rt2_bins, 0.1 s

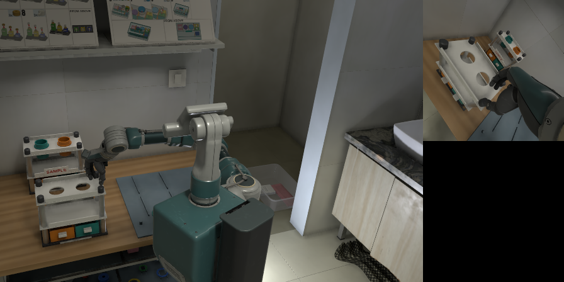R 584 -1 235, -1 -1 -100, 100 6 -1, 34, tips 15 22 124, 24 72 125, 6 71 125, -10 40 66, -21 39 59. Base. Camera -563 638 1092, 61 -64 -47, -70 -71 7

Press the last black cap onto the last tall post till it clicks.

0 128 128 127 128 128 128 165 128 128 128 128 128 128 128 128 128 128 128 128 128 128 128 128 128 128
